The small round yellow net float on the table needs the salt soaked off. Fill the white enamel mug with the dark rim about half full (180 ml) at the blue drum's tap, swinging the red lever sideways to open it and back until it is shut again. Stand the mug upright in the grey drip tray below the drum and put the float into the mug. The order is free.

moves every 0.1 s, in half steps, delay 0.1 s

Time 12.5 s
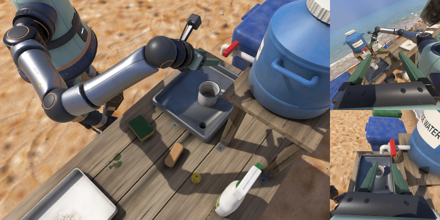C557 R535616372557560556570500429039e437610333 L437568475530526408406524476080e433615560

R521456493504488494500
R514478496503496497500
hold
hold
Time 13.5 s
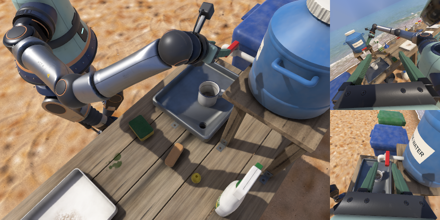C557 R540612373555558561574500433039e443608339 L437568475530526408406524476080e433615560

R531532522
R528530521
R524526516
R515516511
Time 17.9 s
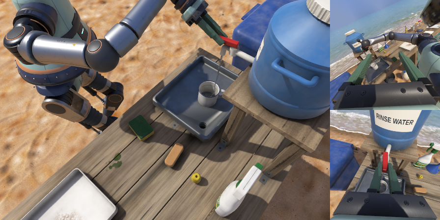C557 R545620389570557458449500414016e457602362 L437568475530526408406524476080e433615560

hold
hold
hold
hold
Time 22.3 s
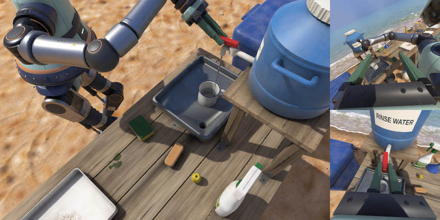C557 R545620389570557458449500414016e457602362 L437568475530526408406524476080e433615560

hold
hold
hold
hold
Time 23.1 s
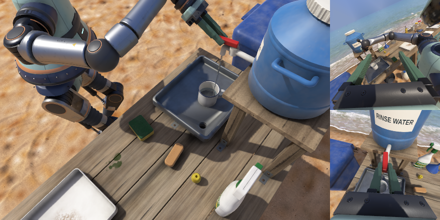C557 R545620389570557458449500414016e457602363 L437568475530526408406524476080e433615560

R499498492500482500500
R497498488502472499500
R496498486502466499500
R498498486500464500500e465506437
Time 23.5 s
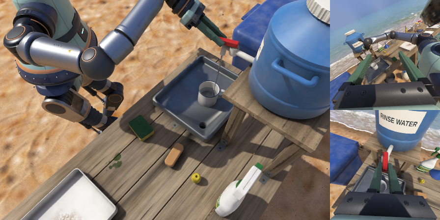C557 R544620388577558472466500406016e453604353 L437568475530526408406524476080e433615560

R498500486500464500500
R501500487500464500500
R501500487500464500500
R501500487500466500500
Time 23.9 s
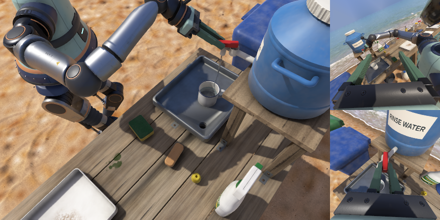C557 R543620385581558491490500401016e447605344 L437568475530526408406524476080e433615560

R503500486500464500500
R503502486500464500500
R503502488500466500500
R503502488500466500500
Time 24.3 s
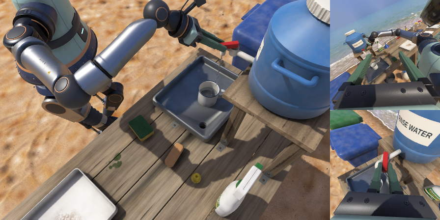C557 R544620383580558516520500402016e440608336 L437568475530526408406524476080e433615560

R505502487500464500500
R506502489500466500500
R506502489500466500500
R506502489500466500500
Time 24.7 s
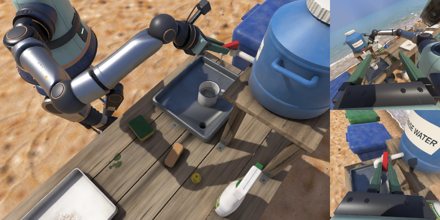C557 R544619380573558537545500411016e439610335 L437568475530526408406524476080e433615560

R509502490500464500500
R509502490500464500500
R509502490500466500500
R508502492500470500500
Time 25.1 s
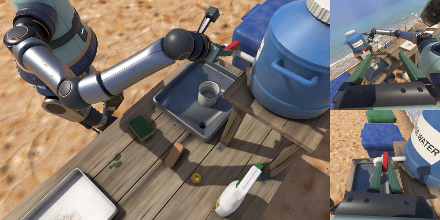C557 R546619378560558555567500426016e444610340 L437568475530526408406524476080e433615560

R507502495500476500500
R505502496500486500500
hold
hold
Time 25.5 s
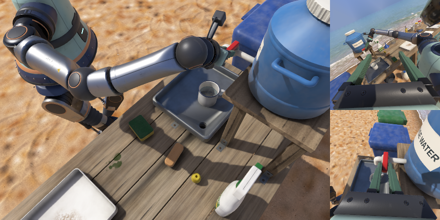C557 R546620377554558561574501433016e448609344 L437568475530526408406524476080e433615560

hold
R502502499499498498524
hold
R502500499502496499500
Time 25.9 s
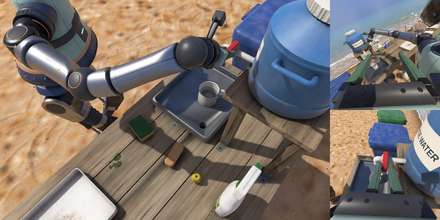C557 R547620377555558560574500433024e447609344 L437568475530526408406524476080e433615560

hold
hold
hold
R493494494
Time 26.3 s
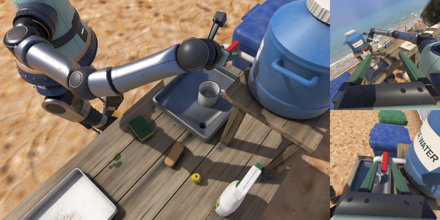C557 R547620377554557562575500434040e448609345 L437568475530526408406524476080e433615560

R483482479
R469476457500506500500
R460478436500516500500
R459500418500532500500
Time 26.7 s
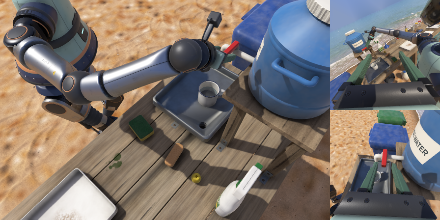C557 R541615368557557559571500430040e441609337 L437568475530526408406524476080e433615560

R466532410501546502500
R470556404501556502500
R472564403501560502500
R470568408501558502503
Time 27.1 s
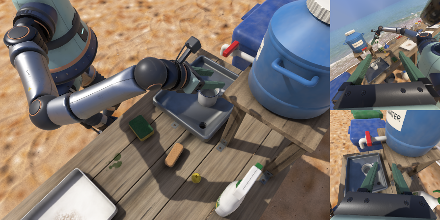C557 R533625348575558532539500408040e422614323 L437568475530526408406524476080e433615560

R468578409501556502500
R471584417501548502506
R472592423501540502500
R473598431501532502505
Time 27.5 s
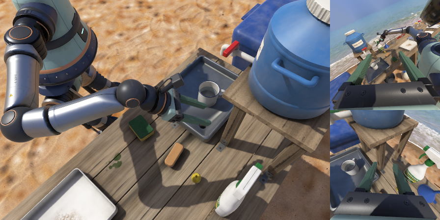C557 R525643330581559503503500400046e407615318 L437568475530526408406524476080e433615560

R476602438500526500500
R477604445500522500506
R478604448503518501500
R478604447503518501505
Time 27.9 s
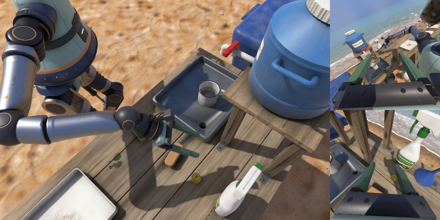C557 R519666317580559489487500401057e402617317 L437568475530526408406524476080e433615560

R478604448500518500500
R482588458500516500500
R487564469500512500500
R492534482
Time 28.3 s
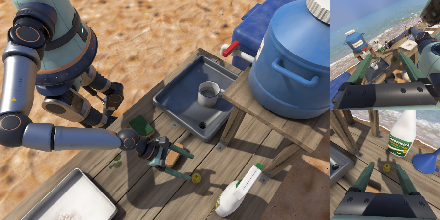C557 R515684308578559481476500403062e403620317 L437568475530526408406524476080e433615560

R497514493
R499502498500502500503
hold
hold
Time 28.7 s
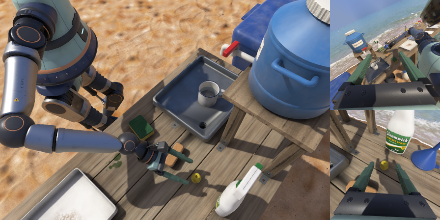C557 R514686307578559480475500403065e404620317 L437568475530526408406524476080e433615560

hold
hold
R508512499500500500497
R516524497500500500496
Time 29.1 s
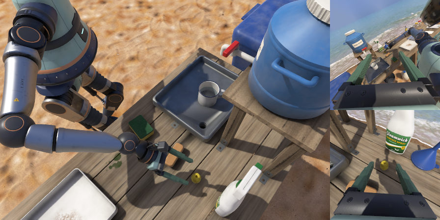C557 R515687307578559480475500403063e405621318 L437568475530526408406524476080e433615560

R522534495500500500496
R526538494
R526538495500500500496
R524538496
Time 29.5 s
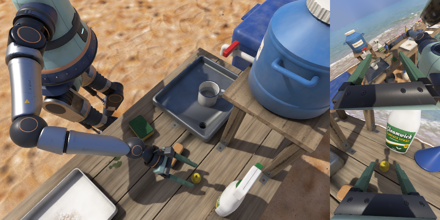C557 R520695306578559480475500403055e411626320 L437568475530526408406524476080e433615560

R522534495
R518526497
R510516498
hold
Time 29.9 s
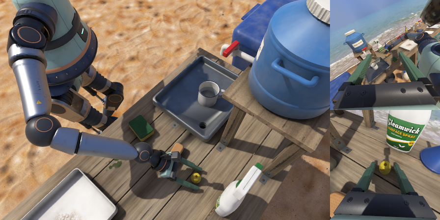C557 R524701305578559480475500403055e416631323 L437568475530526408406524476080e433615560

R499498498500500500497
R500498500500500500496
R500500500500500500496
hold
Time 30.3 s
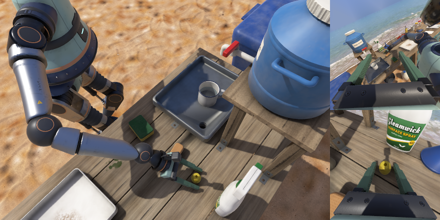C557 R524701305578559480475500403048e416631323 L437568475530526408406524476080e433615560

R500500500500502500496
hold
R500500500500500500496
hold
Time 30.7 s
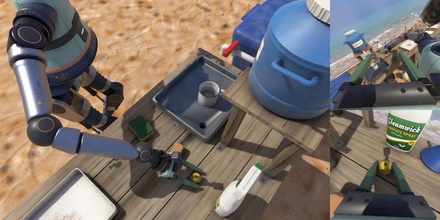C557 R524701305578559479474500403040e415631323 L437568475530526408406524476080e433615560

R500498500500500500496
R500498500
R500500500500500500496
hold
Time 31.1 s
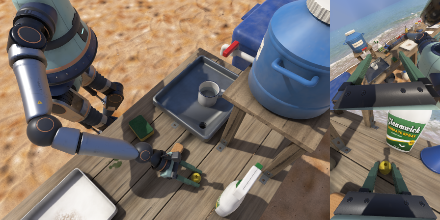C557 R524701305578559479474500403034e415631323 L437568475530526408406524476080e433615560

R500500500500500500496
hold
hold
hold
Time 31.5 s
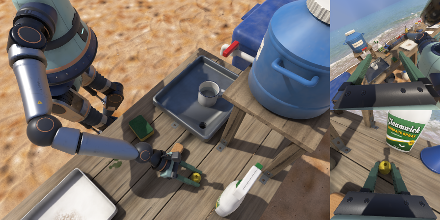C557 R524701305578559479474500403034e415631323 L437568475530526408406524476080e433615560

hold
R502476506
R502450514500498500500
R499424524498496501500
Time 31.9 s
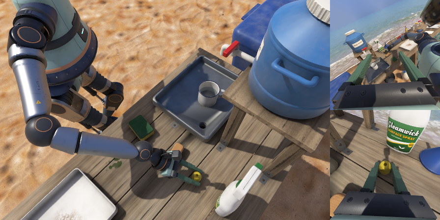C557 R524696306578559480475500403034e414628321 L437568475530526408406524476080e433615560

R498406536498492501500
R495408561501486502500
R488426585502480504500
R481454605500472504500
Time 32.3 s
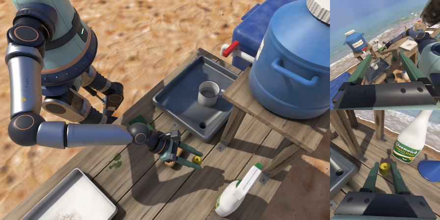C557 R524679316579560485482500402034e410622319 L437568475530526408406524476080e433615560

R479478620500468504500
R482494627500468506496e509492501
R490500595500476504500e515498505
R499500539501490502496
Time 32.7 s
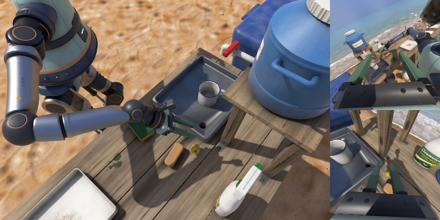C557 R520674343577563504505499400026e409619319 L437568475530526408406524476080e433615560

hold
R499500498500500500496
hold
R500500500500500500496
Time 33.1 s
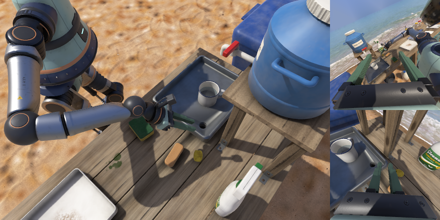C557 R520674344577564505506500400019e409619319 L437568475530526408406524476080e433615560

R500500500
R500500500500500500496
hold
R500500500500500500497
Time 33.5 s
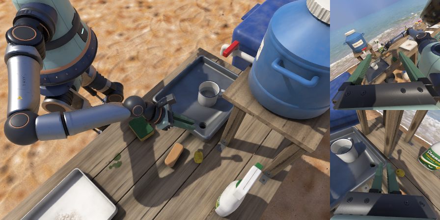C557 R520674344577564505506500400011e409619319 L437568475530526408406524476080e433615560

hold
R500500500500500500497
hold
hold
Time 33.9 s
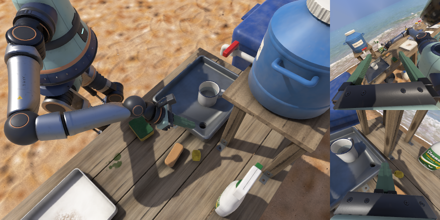C557 R520674344577564505506500400000e409619319 L437568475530526408406524476080e433615560

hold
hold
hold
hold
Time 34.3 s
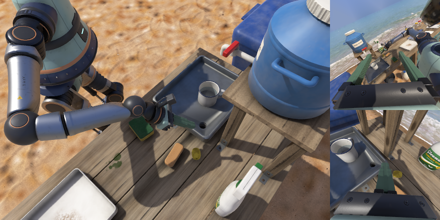C557 R520674344577564505506500400000e409619319 L437568475530526408406524476080e433615560

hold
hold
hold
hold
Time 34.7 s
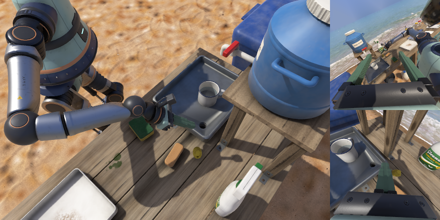C557 R520674344577564505506500400000e409619319 L437568475530526408406524476080e433615560

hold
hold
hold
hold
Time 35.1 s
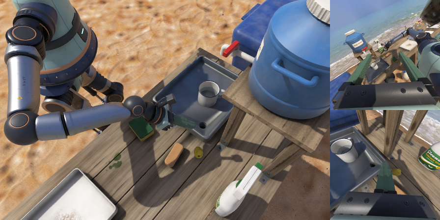C557 R520674344577564505506500400000e409619319 L437568475530526408406524476080e433615560

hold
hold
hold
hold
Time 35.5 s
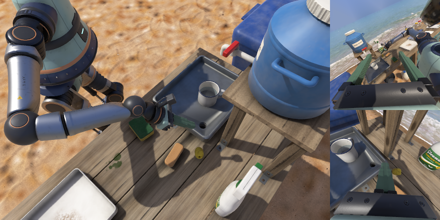C557 R520674344577564505506500400000e409619319 L437568475530526408406524476080e433615560

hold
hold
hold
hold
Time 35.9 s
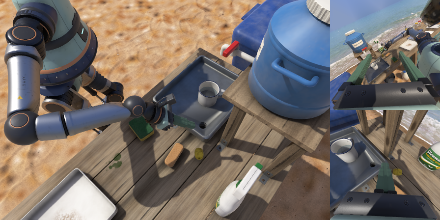C557 R520674344577564505506500400000e409619319 L437568475530526408406524476080e433615560

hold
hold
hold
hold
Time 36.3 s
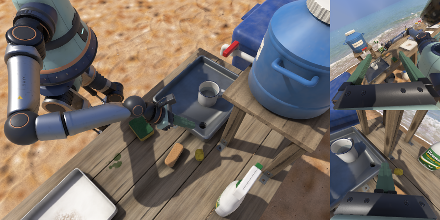C557 R520674344577564505506500400000e409619319 L437568475530526408406524476080e433615560

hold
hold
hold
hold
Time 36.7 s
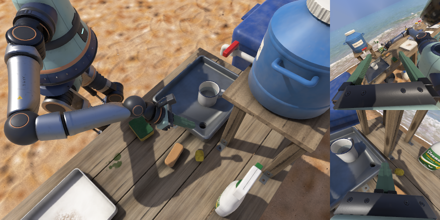C557 R520674344577564505506500400000e409619319 L437568475530526408406524476080e433615560

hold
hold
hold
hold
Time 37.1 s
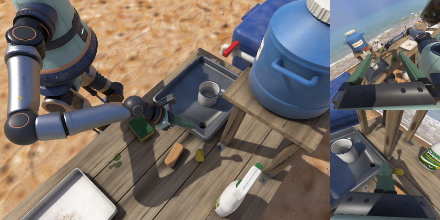C557 R520674344577564505506500400000e409619319 L437568475530526408406524476080e433615560

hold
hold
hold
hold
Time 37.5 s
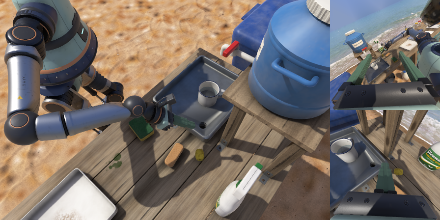C557 R520674344577564505506500400000e409619319 L437568475530526408406524476080e433615560

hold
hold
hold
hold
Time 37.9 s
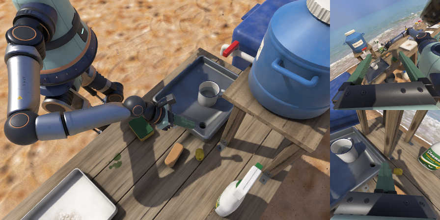C557 R520674344577564505506500400000e409619319 L437568475530526408406524476080e433615560

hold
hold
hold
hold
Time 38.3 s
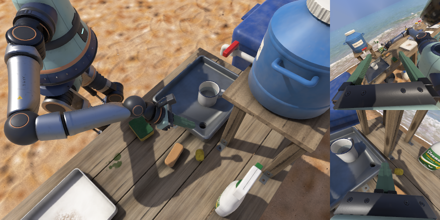C557 R520674344577564505506500400000e409619319 L437568475530526408406524476080e433615560

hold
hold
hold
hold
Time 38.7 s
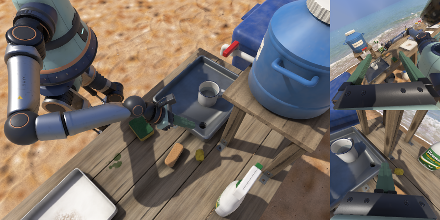C557 R520674344577564505506500400000e409619319 L437568475530526408406524476080e433615560

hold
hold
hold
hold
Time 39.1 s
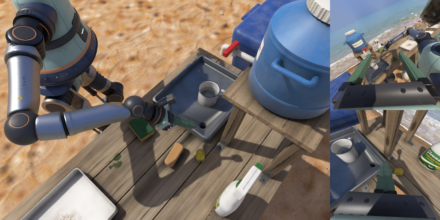C557 R520674344577564505506500400000e409619319 L437568475530526408406524476080e433615560

hold
R502504495501512502521
R506508489503526503527
R511512485505540507500
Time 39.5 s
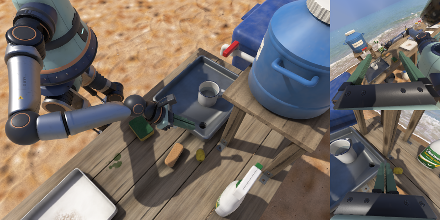C557 R521675343576565498497501400012e411620319 L437568475530526408406524476080e433615560

R513514479506552508521
R512516477506558508500
R510516478506560508508
R510516476506560508500
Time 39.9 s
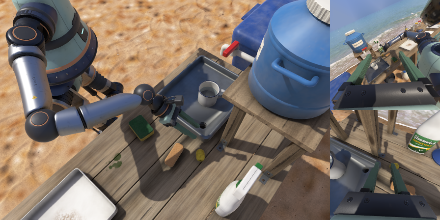C557 R523678339568569475462503407037e419624322 L437568475530526408406524476080e433615560

R509518479508560508506
R507518480508558508500e562512545
R505516481506558510505
R506516482506558510500
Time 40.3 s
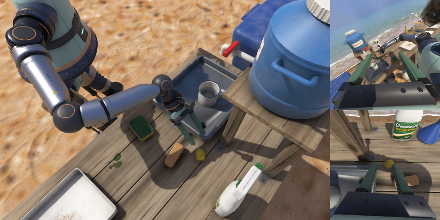C557 R525682334543575450422503437049e436628334 L437568475530526408406524476080e433615560

R505516487506556508503
R503512488503544507500
R503508492502530506500
R500504496501514502500
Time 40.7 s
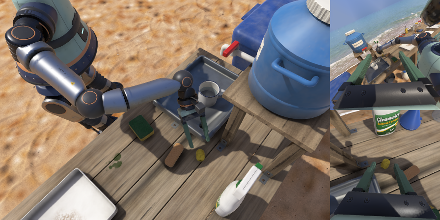C557 R526685331520579442406500467052e446630345 L437568475530526408406524476080e433615560

hold
hold
hold
R503524492500510500500
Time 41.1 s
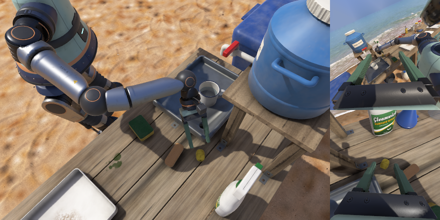C557 R525685331519579442405500468052e447630346 L437568475530526408406524476080e433615560

R506548484500520500497
R507560482500518500500
R507558480500512500500
R505552481
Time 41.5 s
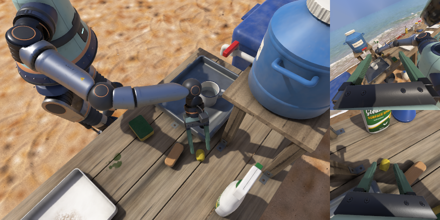C557 R526697327511579440402499481049e451634354 L437568475530526408406524476080e433615560

R505542485
R502524490
hold
hold
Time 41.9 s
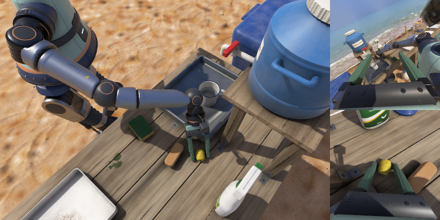C557 R527703325511579439402500481049e452636357 L437568475530526408406524476080e433615560

R500500500500500500496
hold
R501500502500500500496
R501498502500500500496
